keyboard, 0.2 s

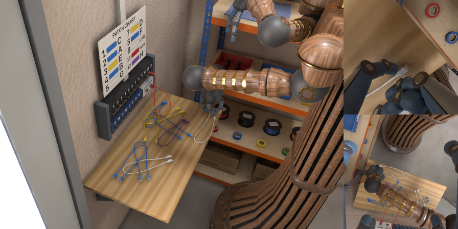R 384 662 1342, 13 97 -21, -71 -5 -70, 195, tips 0 -110 179, 109 0 179, 0 109 179, -109 0 179. L 293 1220 1427, 1 100 1, 38 -1 93, 0, tips 0 -21 147, 20 0 179, 0 24 105, -20 0 179. Base. Camera 1254, 3 66 75, 100 -5 0

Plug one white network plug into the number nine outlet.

L> d1 f6 s1 e1
